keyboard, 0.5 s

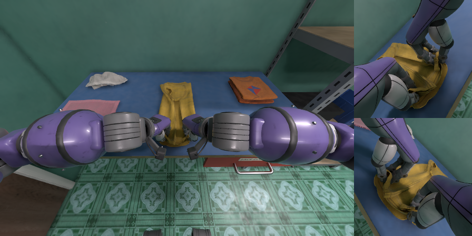R 47 383 240, -1 100 8, -42 -7 90, 1, tips 15 43 122, 20 59 125, 4 58 124, -13 54 122. L -50 383 238, 0 100 7, -42 7 -91, 0, tips 16 -43 122, 20 -58 125, 4 -57 125, -13 -53 122. Base. Head 0 49. Camera 1180, 0 75 66, 100 0 0

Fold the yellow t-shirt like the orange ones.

R> d3 r35 w6 k4 x1 middle -1 -2 -1 ring 0 -1 0 L> a4 r36 w7 k3 thumb 0 -2 -1 middle 1 1 -1
